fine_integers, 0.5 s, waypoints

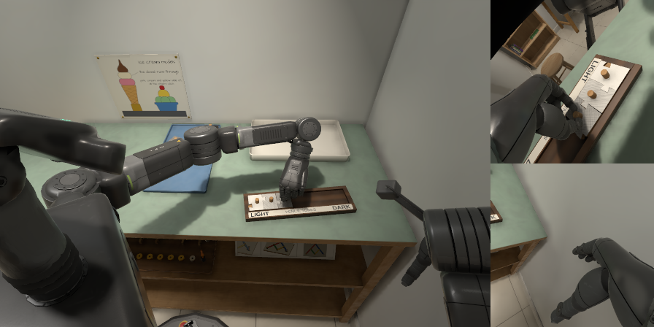R 544 -234 236, 0 0 -100, 100 0 0, 96, tips 15 -12 123, 21 106 124, 4 106 125, -13 107 122, -28 104 102. L 539 141 44, 0 1 -100, 82 57 0, 4, tips 15 -33 125, 16 -60 126, 6 -44 66, -10 -41 59, -22 -40 53. Base. Camera 165 -251 693, 37 63 -69, 85 -53 -3
54410,-23372,23573,-22199,-22202,35,9600,1494,-1203,12306,2111,10564,12424,394,10632,12533,-1255,10667,12163,-2816,10435,10223,53902,14146,4369,-14487,-27814,-65,384,1494,-3324,12467,1584,-5998,12576,637,-4418,6566,-998,-4058,5855,-2151,-4043,5291,0,0,0

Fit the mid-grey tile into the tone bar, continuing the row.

54403,-23435,23570,-22208,-22212,28,9600,1492,-1200,12307,2113,10562,12425,393,10631,12533,-1256,10666,12164,-2816,10434,10224,52643,17624,7946,-13060,-28507,-79,1965,1486,-2240,12470,1464,-7085,12584,638,-4317,7066,-995,-4055,6103,-2151,-4042,5589,-4,15,-3
